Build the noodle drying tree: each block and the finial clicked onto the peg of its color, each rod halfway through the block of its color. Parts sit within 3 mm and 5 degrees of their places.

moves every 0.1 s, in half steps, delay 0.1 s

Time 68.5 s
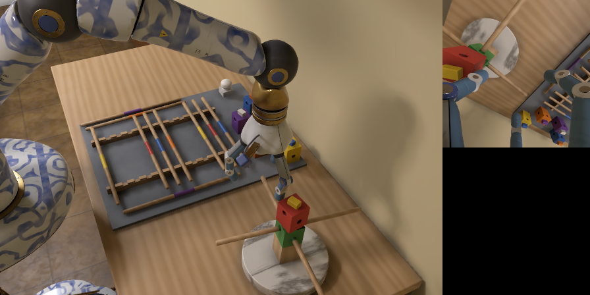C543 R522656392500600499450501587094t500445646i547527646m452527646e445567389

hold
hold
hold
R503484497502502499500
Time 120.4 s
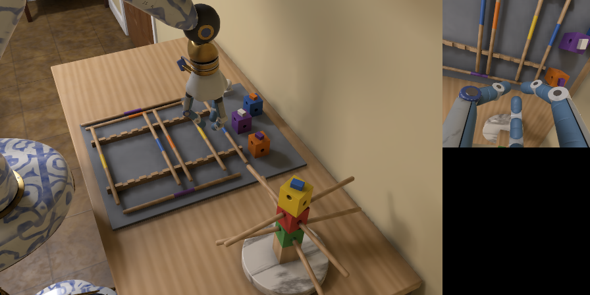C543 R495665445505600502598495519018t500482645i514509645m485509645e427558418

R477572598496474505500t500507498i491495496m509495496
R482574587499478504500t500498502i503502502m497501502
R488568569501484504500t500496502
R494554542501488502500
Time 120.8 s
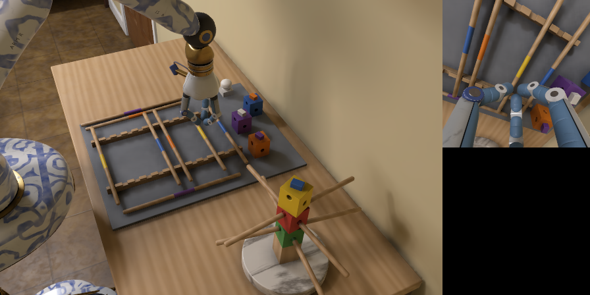C543 R491680464501600500593499536011t500485646i511506644m489507644e431569430

R498538522
R500520508t500499500
hold
R501500498500500500500
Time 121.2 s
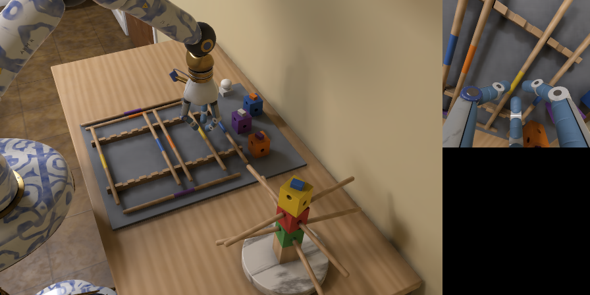C543 R490687469500600500592500540021t500481647i516509647m484509647e434576435

hold
hold
R502516501501498498500e500510508
R504532501e505518512
R502534501
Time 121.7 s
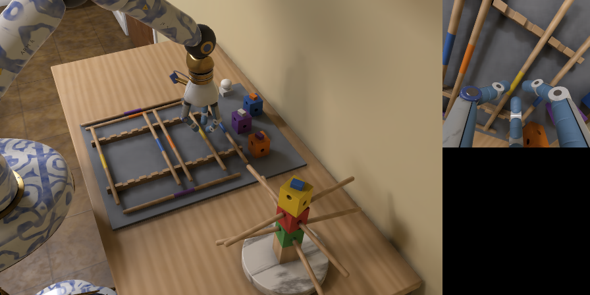C543 R490690469500600500591500541022t500481646i516509647m484509647e434576435

R502526501
R498516499
hold
hold
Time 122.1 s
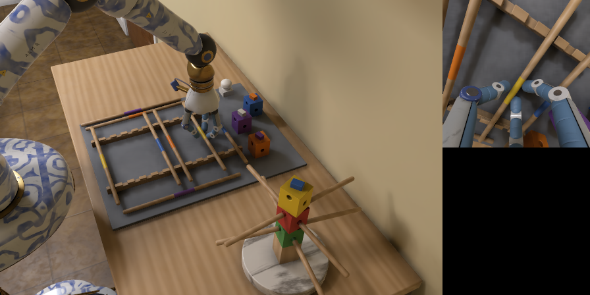C543 R490695469500600500591500541022t500481646i516510647m483509647e436580437

R501498498
hold
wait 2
Rt500503501i497498500m503498500
hold
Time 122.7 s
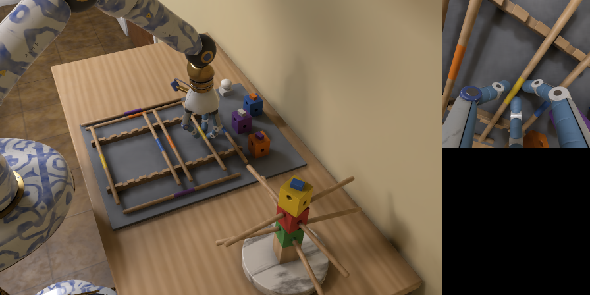C543 R490694469501600500591499541022t500481646i516510647m483509647e436579437

Rt500503501
Rt500505499i497498499m504498499
Ri497497498m505498498
Rt500506499i496497498
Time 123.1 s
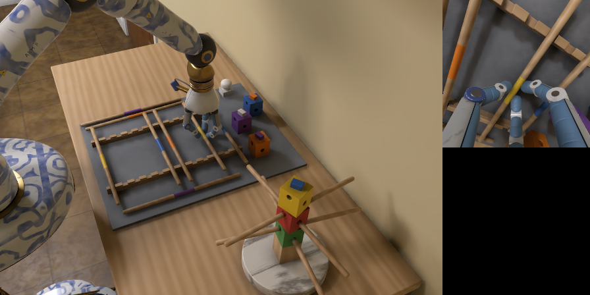C543 R491694469501600500591499541016t500484648i514509647m486508647e436579437

Rt500506499i496496498m503497499
Ri497496498
Rt500508497i498495498m500496499
Rt500509495i499495498m498495499
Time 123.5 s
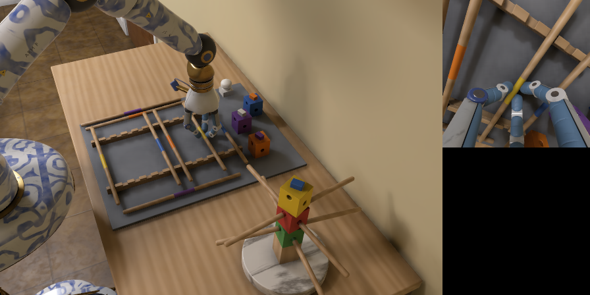C543 R490694469501600500591499541012t500486648i512508646m488508647e436579437

hold
hold
R500484500t500502499i501499501m499499501
R500470500t500501499m499500500
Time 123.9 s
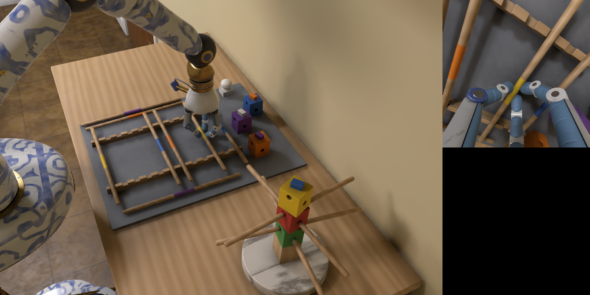C543 R490694469501600500591499541012t500487647i512508646m488508646e436579437

R501458498i501499500
R500454494i500499499m500499499
R499444481i499499499m500499500
R501434463
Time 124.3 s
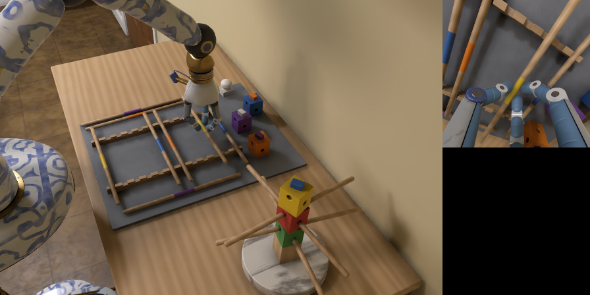C543 R491687468501600500591499541014t500486647i513509647m487509646e434575435

R503424440
R505416422
R507416408499496502500
R507422400499488502500
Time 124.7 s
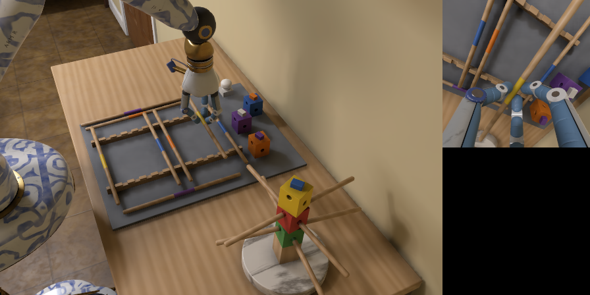C543 R491671457501600501591499541014t500486647i512509646m487509647e429564426

R507430392498478501500
R509438386498470501500
R514450383498466501500
R518460382498466501500
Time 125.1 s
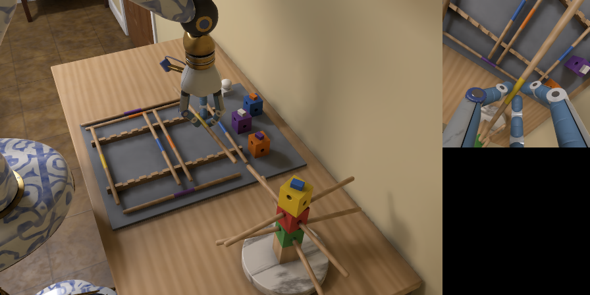C543 R492656435500600500585500553014t500486647i512509646m487509647e424554412

R524472392498470501500
R528484408499478502500
R528492435500488500500
R524498461498494499500
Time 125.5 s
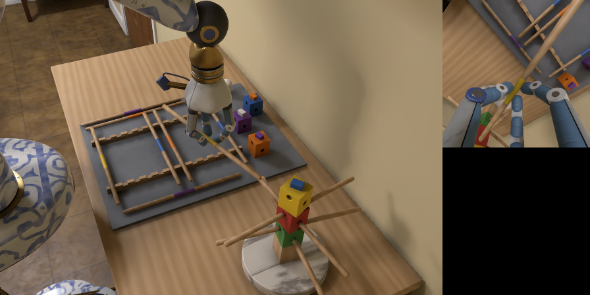C543 R497650412499600500572501570014t500486647i512509646m487509647e425552402

R513500483
R506500495
R500500500500500500500
hold
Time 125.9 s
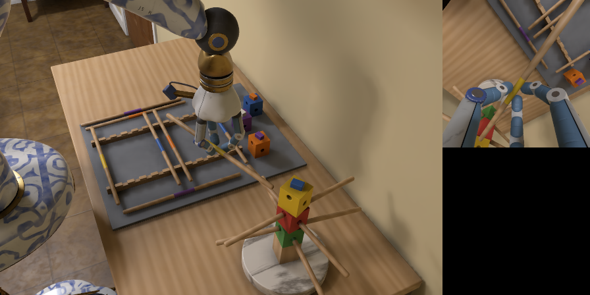C543 R500650407500600499570501572014t500486647i512509646m487509647e427553400

R502500501
R512496495
R520492487499500498500
R524494484
R520498487499498498500
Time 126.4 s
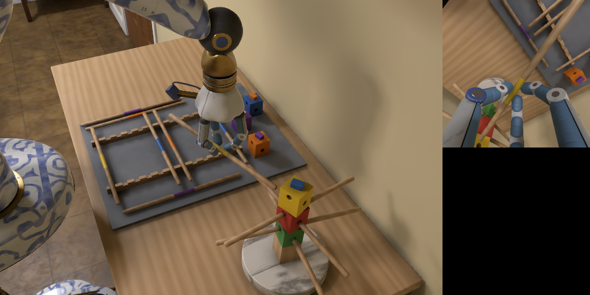C543 R502649406500600499569501572014t500486647i512509646m487509647e428553400

R516500490
R511504493
R509502492
R508500494
